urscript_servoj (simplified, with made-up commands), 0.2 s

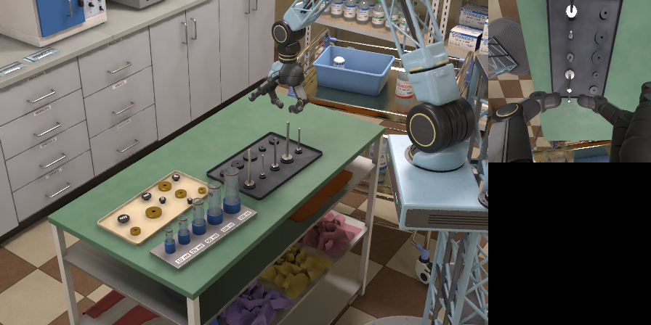R joints 53 28 9 114 -6 39 -3, 472 -416 216, 0 1 -100, 80 -60 0, 26, tips 0 -26 158, 30 124 157, 0 23 160, -30 124 157. Torso joints 625. Camera 464 1643 1300, 6 -84 -53, -100 -7 0
servoj([0.9197, 0.4831, 0.1547, 1.9963, -0.1023, 0.6746, -0.0602])
rq_move(212)
set_thumb([0.000, -0.026, 0.158])
set_index([0.030, 0.124, 0.157])
set_middle([0.000, 0.023, 0.160])
set_ring([-0.030, 0.124, 0.157])
set_torso([0.625])

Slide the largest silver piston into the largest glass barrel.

servoj([0.9258, 0.5279, 0.1397, 1.9978, -0.1147, 0.6248, -0.0697])
rq_move(211)
set_index([0.030, 0.124, 0.158])
set_ring([-0.030, 0.124, 0.158])
